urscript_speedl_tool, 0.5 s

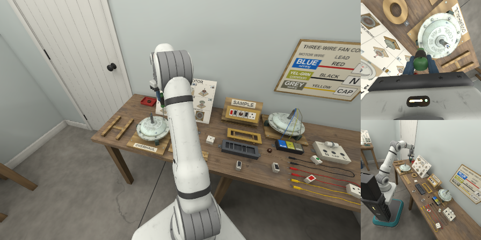R -111 476 715, -1 100 1, -75 0 -66, 31. Base. Head -35 43. Camera 705, 0 68 74, 100 0 0

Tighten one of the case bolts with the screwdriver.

speedl(in_tool([-0.005, -0.002, 0.000, 0.00, 0.01, -2.24]), a=5)
rq_move(205)
set_base([0.000, 0.000, 0.000])
set_head([0.00, 0.00])
